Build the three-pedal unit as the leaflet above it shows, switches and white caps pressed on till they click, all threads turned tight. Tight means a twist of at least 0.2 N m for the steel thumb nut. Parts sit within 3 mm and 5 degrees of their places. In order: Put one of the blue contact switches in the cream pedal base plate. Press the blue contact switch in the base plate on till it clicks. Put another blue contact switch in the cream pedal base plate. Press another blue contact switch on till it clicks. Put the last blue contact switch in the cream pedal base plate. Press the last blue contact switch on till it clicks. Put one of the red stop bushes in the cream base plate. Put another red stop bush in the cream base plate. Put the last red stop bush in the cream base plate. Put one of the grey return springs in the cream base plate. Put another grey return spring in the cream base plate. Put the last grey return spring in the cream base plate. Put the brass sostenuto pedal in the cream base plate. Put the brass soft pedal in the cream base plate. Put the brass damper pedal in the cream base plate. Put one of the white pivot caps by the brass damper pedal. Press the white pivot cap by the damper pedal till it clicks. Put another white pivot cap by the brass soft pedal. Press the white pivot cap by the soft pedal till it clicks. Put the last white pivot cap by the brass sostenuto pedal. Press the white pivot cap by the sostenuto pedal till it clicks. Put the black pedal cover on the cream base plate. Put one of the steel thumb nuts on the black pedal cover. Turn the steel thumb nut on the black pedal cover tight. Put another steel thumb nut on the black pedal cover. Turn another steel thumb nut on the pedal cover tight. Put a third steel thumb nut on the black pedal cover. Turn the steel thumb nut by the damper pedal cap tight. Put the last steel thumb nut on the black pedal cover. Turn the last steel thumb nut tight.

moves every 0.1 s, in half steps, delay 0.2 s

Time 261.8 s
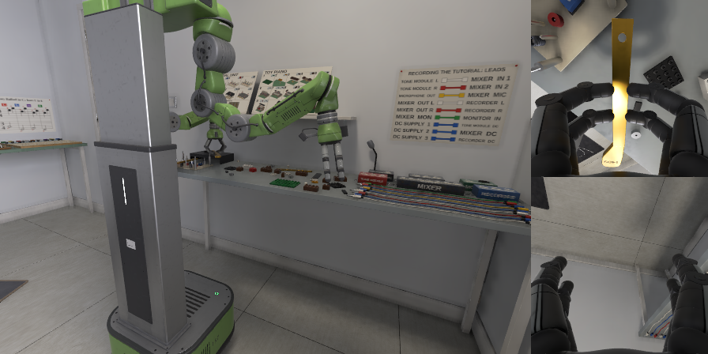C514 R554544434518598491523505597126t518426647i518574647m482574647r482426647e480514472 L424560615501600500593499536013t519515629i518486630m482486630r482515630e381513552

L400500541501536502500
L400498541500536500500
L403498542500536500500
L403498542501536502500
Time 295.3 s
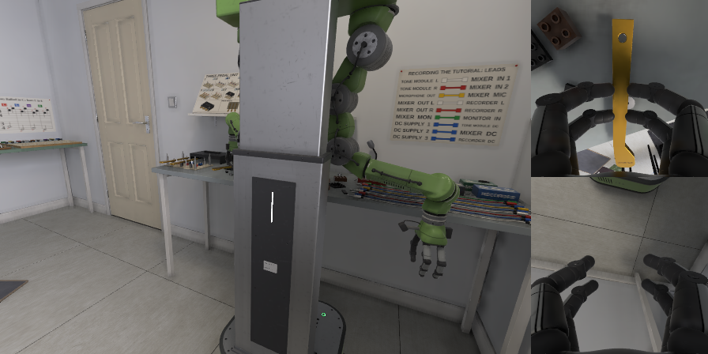C514 R624615421500600500522500597060t518462647i518538647m482538647r482462647e565531465 L455574586500600501559501419013t519515630i518487630m482487630r482515630e481530515

B469563500
B469563500
B470562500
B471559501
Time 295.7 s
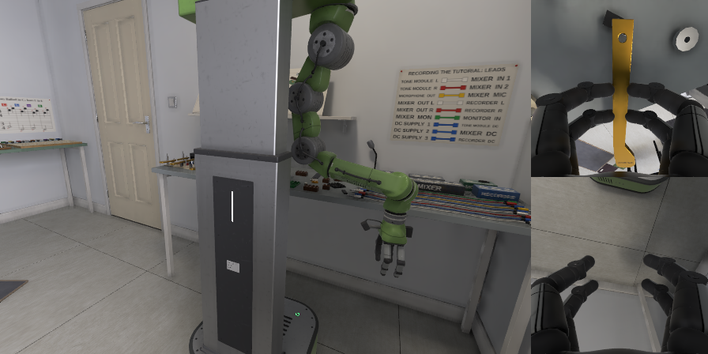C514 R595615421500600500522500597060t518462647i518538647m482538647r482462647e535531464 L425574586500600501559501419013t519515630i518487630m482487630r482515630e451529515

B473555500
Li500523484m500525482 B476551500
B479545500
B481538500
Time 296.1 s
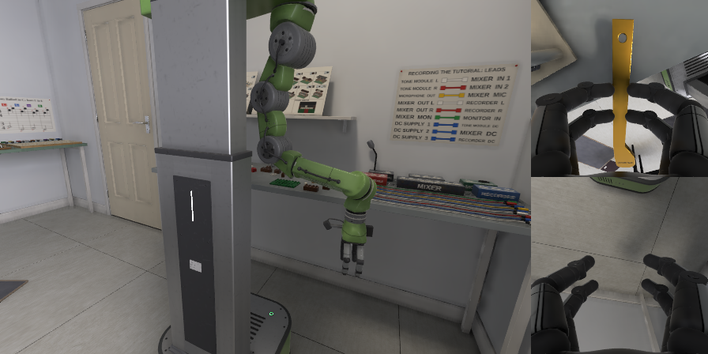C514 R566614421500600500522500598060t518462647i518538647m482538647r482462647e507531464 L396574585500600501559500419013t519515630i518487630m482487630r482515630e422529515

B484531500
B489524500
B493516500
hold
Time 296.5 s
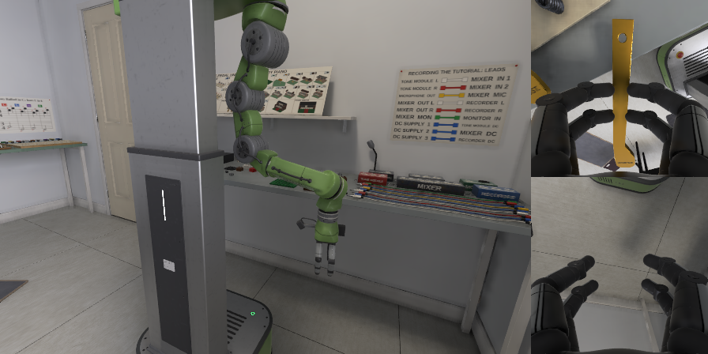C514 R547614421500600500522500598060t518462647i518538647m482538647r482462647e488531464 L377574585500600501559500419013t519515630i518487630m482487630r482515630e404530514

hold
hold
hold
hold
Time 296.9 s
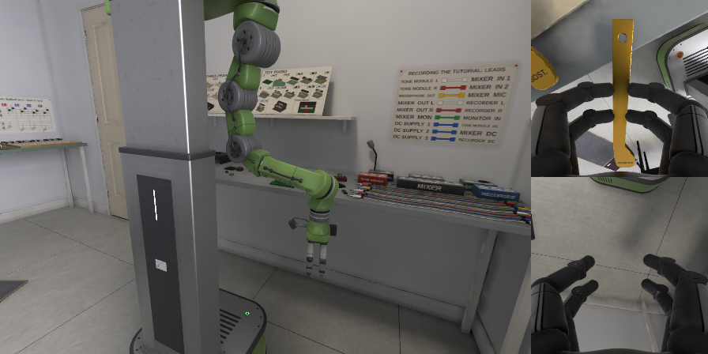C514 R543614421500600500522500598060t518462647i518538647m482538647r482462647e483531464 L373574585500600501559500419013t519515630i518487630m482487630r482515630e399530514

hold
L497488499
L502476499500504500500
L504462502500514500500
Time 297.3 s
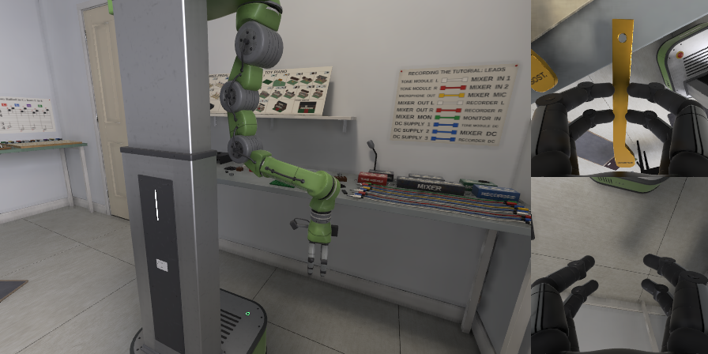C514 R543615421500600500522500597060t518462647i518538647m482538647r482462647e483531464 L373574585500600501559501419013t519515630i518487630m482487630r482515630e399529515

L505458504498528501500
L504466509498542501500
L506480513500554500500
L507490514500562500500
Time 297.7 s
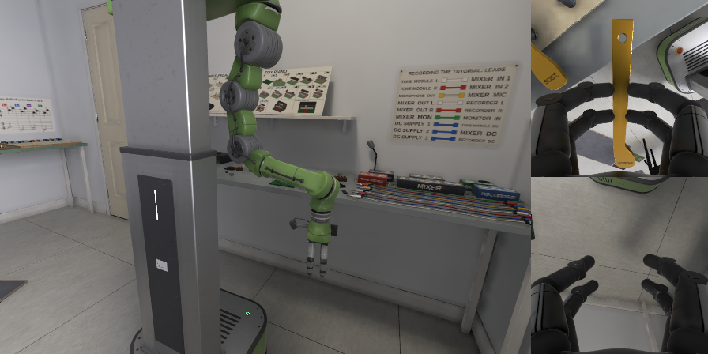C514 R543615421500600500522500598060t518462647i518538647m482538647r482462647e483531464 L374568586500600501550501413013t519515630i518487630m482487630r482515630e399527516

L508494516500566500500
L508496516500568500500
L508496516501568502500t499486490i501523485m501525482r501474481
L508494516501566502500
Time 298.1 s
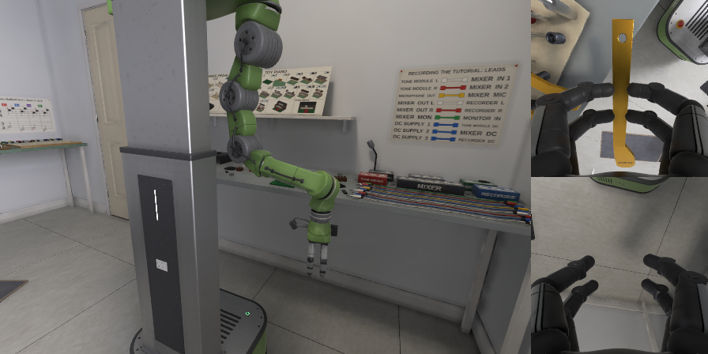C514 R543615421500600500522500598060t518462647i518538647m482538647r482462647e483531464 L375565589501600500507500400013t519515630i518487630m482487630r482515630e398524519

L508494516500566500500
L507494514500566500500
L507494514501568502500
L508494516501568502500
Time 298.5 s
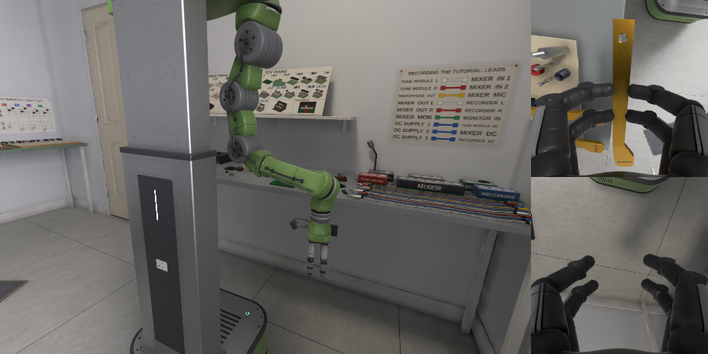C514 R543615421500600500522500598060t518462647i518538647m482538647r482462647e483531464 L377565593501600500458500409013t518515629i518487630m482486630r482515630e398522522

L508494516501568502500
L508494516501566502500
L510494515501566502500
L510494515502568499500
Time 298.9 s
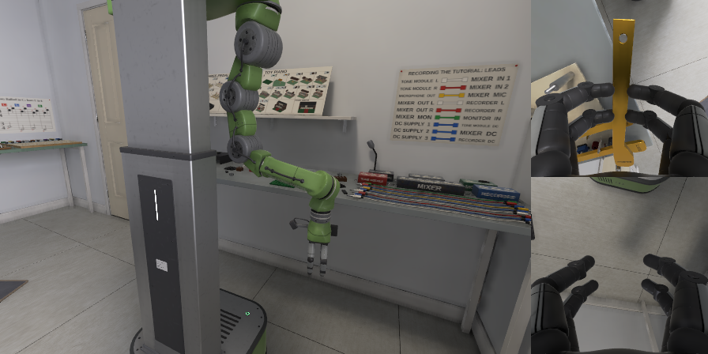C514 R543615421500600500522500598060t518462647i518538647m482538647r482462647e483531464 L379564597500600500419500441013t518515629i518487630m482486630r482515630e398520524

L509496513502568499500
L506494515501566502500
L507494514501566502500
L508492516502568499500
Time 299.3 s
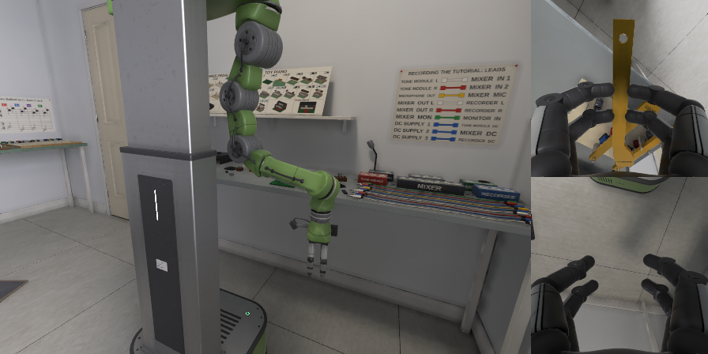C514 R543615421500600500522500598060t518462647i518538647m482538647r482462647e483531464 L381564600501600500401501488013t518515629i518487630m482486630r482515630e398517527

L510494515502568499500
L507494514501568502500
L507494514501568502500
L508494516502566499500t501486491i500522486m500526481
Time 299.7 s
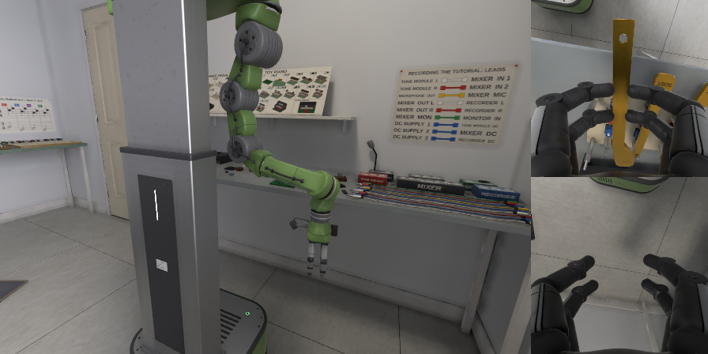C514 R543615421500600500522500598060t518462647i518538647m482538647r482462647e483531464 L383564604501600499407501537013t518515629i518487630m482486630r482515630e398515530

Re500502500 L508494516502566499500e501480512
L509494513502566499500
L509494513502568499500
L507494514503568501500
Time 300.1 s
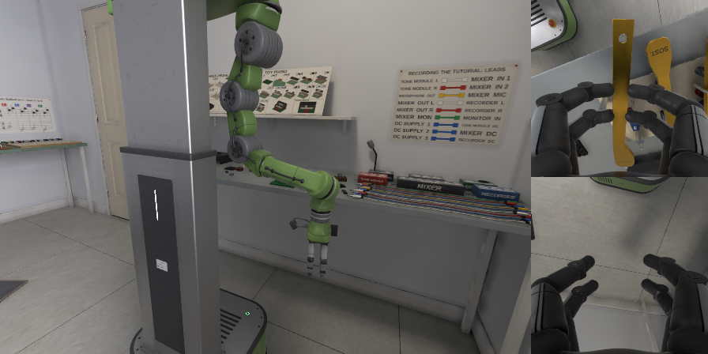C514 R543615421500600500522500597060t518462647i518538647m482538647r482462647e483531464 L384563608500600499437501578013t518515629i518487630m482486630r482515630e398511533

L508492516503566501500
L507494514502566499500
L507494514500568500500
L508494516500568500500
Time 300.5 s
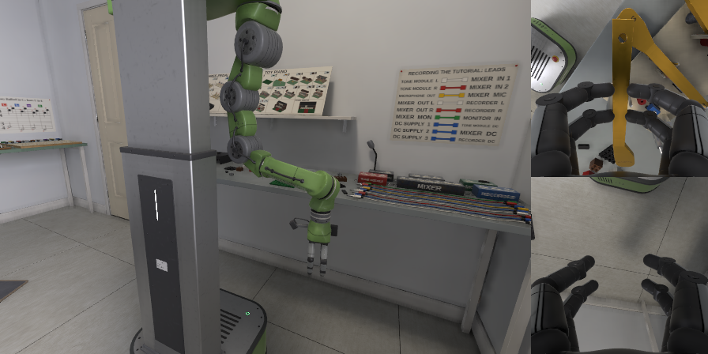C514 R543615421500600500522500597060t518462647i518538647m482538647r482462647e483531464 L386563611499600500482500598013t519515629i518486630m482487630r482515630e399508536

L510494515502566499500
L509494513502566499500
L507494514502568499500
L507494514501568497500
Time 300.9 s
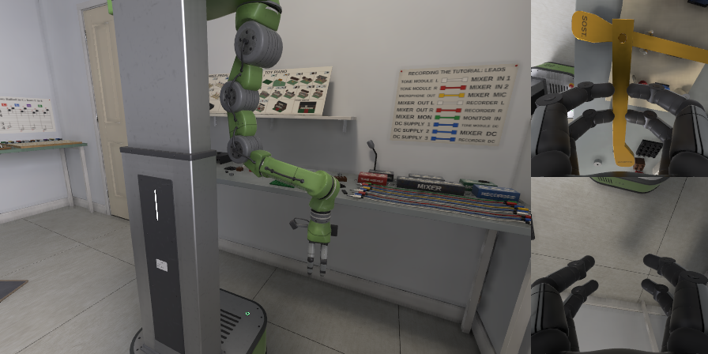C514 R543615421500600500522500598060t518462647i518538647m482538647r482462647e483531464 L388562615499600500532501595013t519515629i518486630m482487630r482515630e399505539

L508494516499568498500
L510494515500568500500
L510494515502566499500
L507494514502566499500
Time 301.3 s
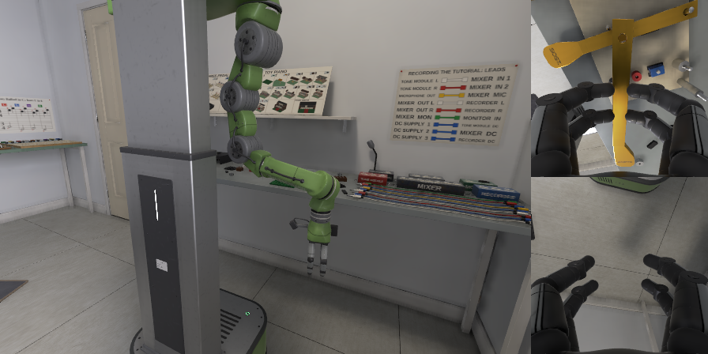C514 R543615421500600500522500597060t518462647i518538647m482538647r482462647e483531464 L390562619500600500575500567013t519515629i518486630m482487630r482515630e400502543

L507492514500568500500
L507494514500568500500
L507494514499566498500
L509496513499564498500
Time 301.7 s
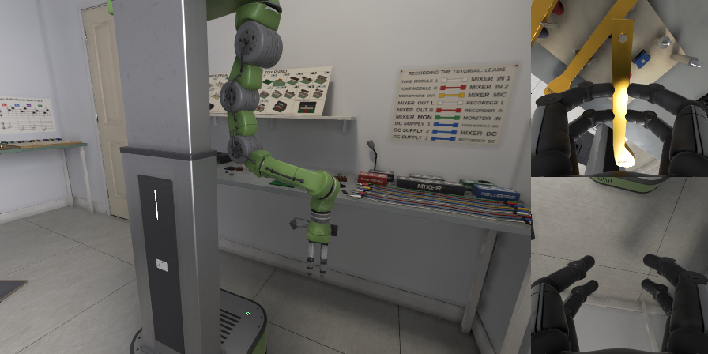C514 R543615421500600500522500598060t518462647i518538647m482538647r482462647e483531464 L392561623499600500598500522013t519515629i518486630m482487630r482515630e400499546

L509498513500562500500m500526480
L507510510500552500500
L506520508500540500500
L502530503500522500500
